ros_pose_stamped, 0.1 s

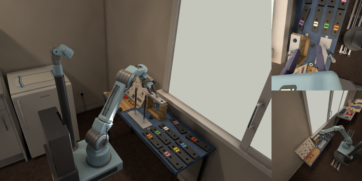R 602 178 312, 21 -49 -85, -91 -41 1, 47. Base. Camera -249 -862 1108, 48 72 -50, 84 -54 3
pose: {position: {x: 0.6019, y: 0.1777, z: 0.3122}, orientation: {x: 0.806, y: -0.524, z: 0.229, w: 0.152}}
gripper: {position: 0.0470}
base: {forward: 0.0000, left: 0.0000, turn_left: 0.000}

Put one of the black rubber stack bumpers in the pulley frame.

pose: {position: {x: 0.6186, y: 0.1867, z: 0.3026}, orientation: {x: 0.853, y: -0.423, z: 0.272, w: 0.137}}
base: {forward: 0.0000, left: -0.0002, turn_left: 0.000}
